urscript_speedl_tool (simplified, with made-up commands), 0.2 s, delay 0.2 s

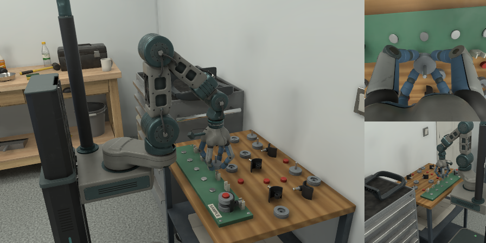R 108 634 1082, 0 100 1, 49 0 87, 44, tips 0 -31 156, 30 0 156, 0 32 157, -33 0 157. Base. Camera 714, -1 39 92, 100 3 0

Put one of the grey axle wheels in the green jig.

speedl(in_tool([-0.050, -0.155, 0.061, -0.01, -0.01, 0.06]), a=5)
rq_move(209)
set_thumb([0.000, 0.000, 0.000])
set_index([0.000, 0.000, 0.000])
set_middle([0.000, 0.000, 0.000])
set_ring([0.000, 0.000, 0.000])
set_base([0.000, 0.000, 0.00])
